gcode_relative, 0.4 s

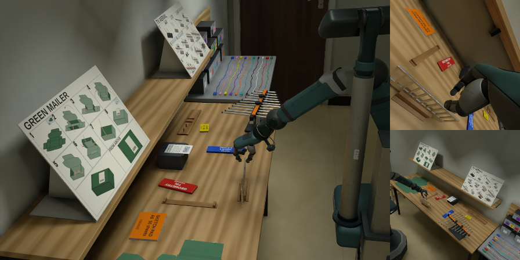R 230 534 151, 25 5 -97, 2 100 6, 6, tips 15 31 124, 16 61 125, 6 44 75. Base. Camera -1210 341 1025, 86 23 -45, 22 -97 -7

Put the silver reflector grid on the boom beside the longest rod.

G91 G1 X-4.4 Y-0.1 Z-22.5 A-0.4 B-1.2 C1.8 S6.2
